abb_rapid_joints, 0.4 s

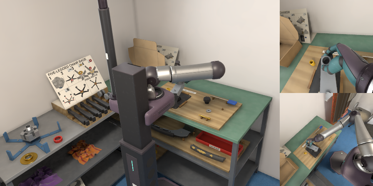R joints 46 90 65 104 41 -23 -68, 579 161 945, -1 66 -75, 99 -7 -8, 32, tips 13 23 124, 23 67 125, 6 72 126, -10 43 57, -20 38 54. Torso joints 829. Base. Camera -884 -801 1853, 63 60 -49, 64 -76 -9
MoveAbsJ [46.4,90.2,64.9,104.3,41.0,-23.1,-67.6], vmax, fine, tool0;
g_MoveTo 31.6;
Set_thumb [12.7,22.7,124.1];
Set_index [23.0,66.8,125.3];
Set_middle [6.2,71.9,125.8];
Set_ring [-9.8,42.7,56.6];
Set_little [-20.2,38.4,53.9];
Set_torso [829.2];
Set_base [0.0,0.0,0.0];

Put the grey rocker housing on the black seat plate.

MoveAbsJ [46.8,94.4,68.6,105.9,38.6,-32.7,-62.9], vmax, fine, tool0;
g_MoveTo 0.0;
Set_thumb [24.2,54.6,113.2];
Set_index [21.4,54.8,121.8];
Set_middle [6.0,52.9,118.8];
Set_ring [-10.1,42.1,55.9];
Set_little [-21.2,37.4,53.9];
Set_torso [831.1];
Set_base [-0.1,0.1,0.0];
